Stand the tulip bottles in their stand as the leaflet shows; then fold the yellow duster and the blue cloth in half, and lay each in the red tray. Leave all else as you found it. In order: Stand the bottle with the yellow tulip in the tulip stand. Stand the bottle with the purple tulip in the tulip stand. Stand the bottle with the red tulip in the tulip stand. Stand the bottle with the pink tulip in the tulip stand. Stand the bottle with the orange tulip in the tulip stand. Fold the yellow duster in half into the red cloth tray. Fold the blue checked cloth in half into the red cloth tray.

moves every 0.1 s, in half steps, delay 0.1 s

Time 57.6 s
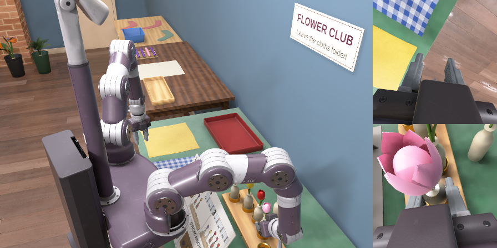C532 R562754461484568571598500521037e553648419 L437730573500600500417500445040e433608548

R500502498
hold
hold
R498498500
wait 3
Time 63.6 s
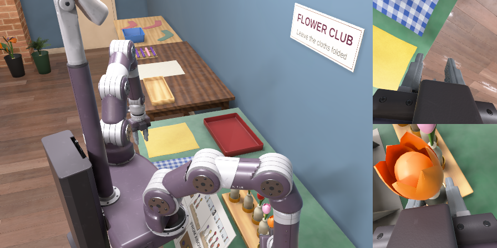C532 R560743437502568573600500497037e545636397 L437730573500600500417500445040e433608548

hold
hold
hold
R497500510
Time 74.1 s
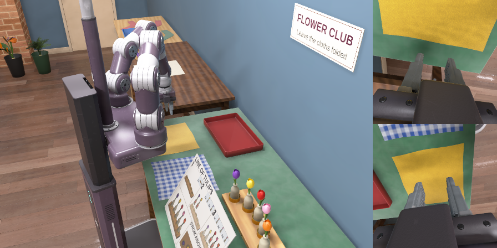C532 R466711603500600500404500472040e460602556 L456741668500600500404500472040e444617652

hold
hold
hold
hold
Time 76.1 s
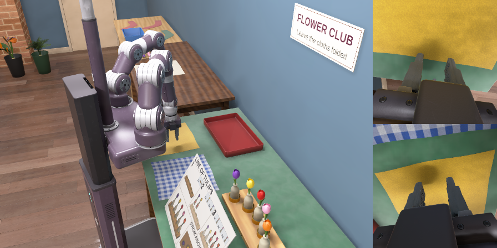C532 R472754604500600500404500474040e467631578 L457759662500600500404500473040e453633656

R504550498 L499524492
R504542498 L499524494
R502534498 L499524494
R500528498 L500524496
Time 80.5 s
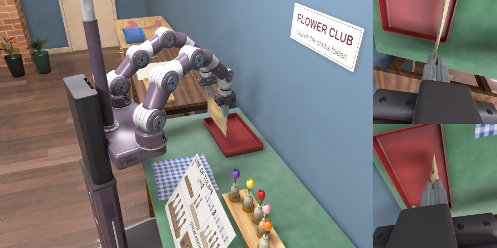C532 R547720609505600507404507473003e502626565 L530719667513599506405514473003e471628636

R614502503508502483500 L611500513513500475500
R612502503508502483500 L607502513513500471500
R602500502508500483500 L597500512513502469500
R589500499506500484500 L583498512513502471500
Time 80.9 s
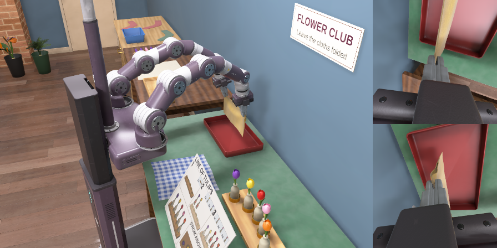C532 R571721611515598514405518474003e512636564 L554720669530594513409532475003e479640635

R564498498503502488500 L559496510510500479500
R543498496501502492500 L537498508507500487500
R520498496 L518496506
R507498495
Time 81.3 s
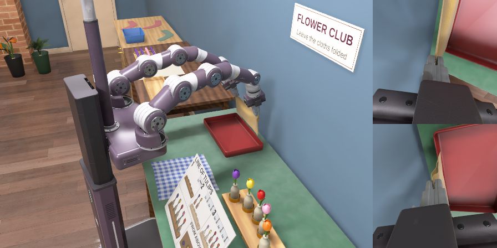C532 R583721612521596516406525475003e517643565 L566721669541589517413545478003e481646634

L495496506502498498500
hold
L496498504
hold
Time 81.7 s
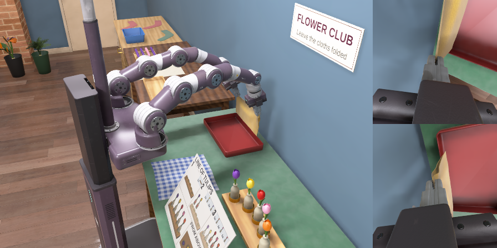C532 R583721612522596516407525475003e517643565 L566720670542589518414546478003e481646634

hold
hold
hold
hold
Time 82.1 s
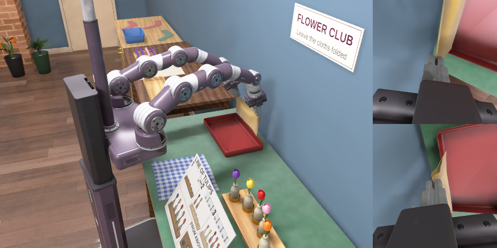C532 R583721612522596516407525475003e517643565 L567720669542589518414546478003e481646634

hold
hold
hold
hold
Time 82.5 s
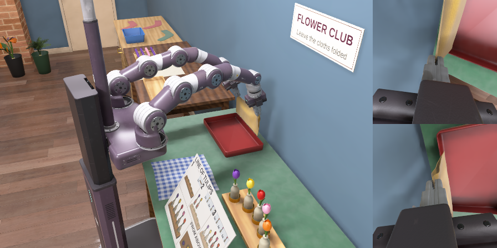C532 R583721612522596516407525475003e517643565 L567720669542589518414546478003e481646634

hold
hold
hold
hold
hold
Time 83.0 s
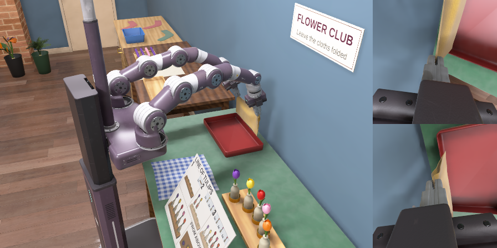C532 R583721612522596516407525475003e517643565 L567720669543589518414546478003e481646634

R499500494 L495498506
R501514494 L497512506
R503530494 L495530506
R497548494 L492550503
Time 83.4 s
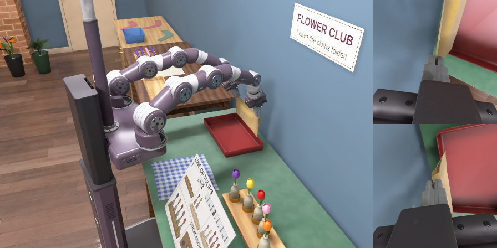C532 R584724612522596516407525475003e517646565 L567724670542589518414546478003e482649634

R489562491 L484560500
R473564485498500504500 L468562497502500502500
R460560482493500507500 L455556491499498506500
R452554481491500511500 L447550489495498514500
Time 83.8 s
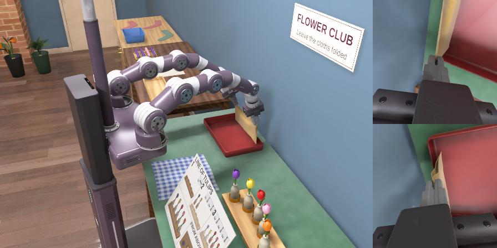C532 R579738611519597515406522475003e517650566 L562737668541590517413544477003e482652635

R446550479488498515500 L443548490492498521500
R444548478486498515500 L443548490491498525500
R444548478486500515500 L441546488491498527500
R442548478489500513500 L437544486491498525500
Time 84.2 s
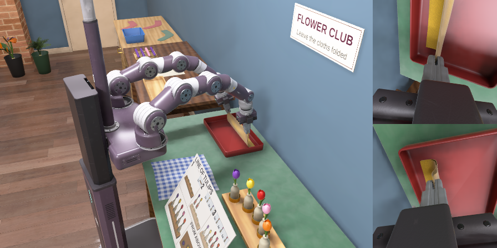C532 R567748608508599507404510472003e516653568 L551748665525596511407527474003e482655636

R440548478491500511500 L435546486492498523500
R442544478493500507500 L439544486492498521500
R448544479493500505500 L445542488494500518500
R454542481 L453540491497500514500
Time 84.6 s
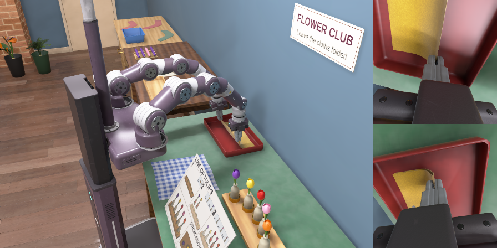C532 R557757605503600503404503472003e514654569 L540757662512599505405513472003e482658636

R459540484496500504500 L457540492497500510500
R471534487 L466534495497500506500
R479528488498500502519 L478524496500500504519
R489514491 L486512499
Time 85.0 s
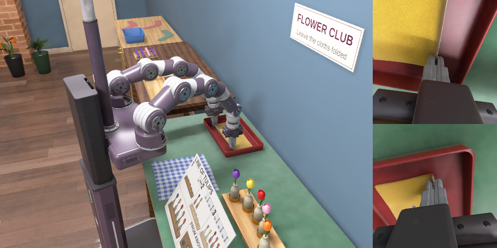C532 R549766602500600501404500472017e513658570 L532766660506600502404506472014e482662637

L494500499
hold
hold
hold
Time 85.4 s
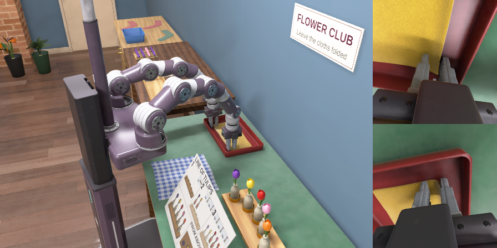C532 R549767602500600501404500472022e513658570 L532766660505600503404506472022e482662637

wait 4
R496496500 L496498500
hold
R498498500 L496498500
hold
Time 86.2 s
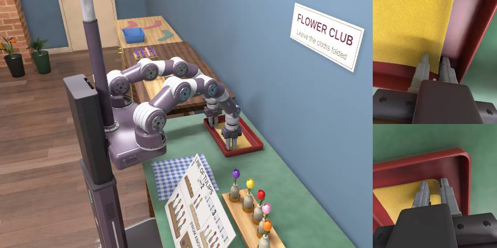C532 R549766602500600501404500472022e512658570 L531766660505600503404506472022e481662637

hold
R498484500 L498484498
R498468498 L498468498
R498450498 L498448500
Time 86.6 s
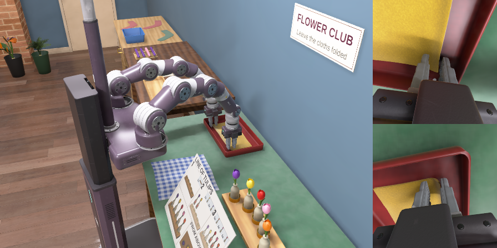C532 R549763602500600501404500472022e512655570 L532763660505600503404506472022e481659637

R496436498 L498434498
R496426496500498500500 L497424494500498502500
R497424490498494500518 L491426485498494504518
R500432478498488500500 L479434464498488504500
